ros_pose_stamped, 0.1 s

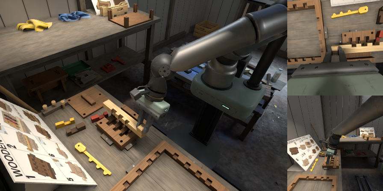R 587 -24 114, 33 0 -95, -1 -100 0, 21. Base. Camera 911 241 622, -58 -49 -66, -68 73 6
pose: {position: {x: 0.5874, y: -0.0235, z: 0.1144}, orientation: {x: -0.986, y: 0.004, z: -0.166, w: 0.002}}
gripper: {position: 0.0211}
base: {forward: 0.0000, left: 0.0000, turn_left: 0.000}

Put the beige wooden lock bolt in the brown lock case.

pose: {position: {x: 0.5484, y: -0.0272, z: 0.1064}, orientation: {x: -0.987, y: 0.003, z: -0.162, w: 0.000}}
gripper: {position: 0.0000}
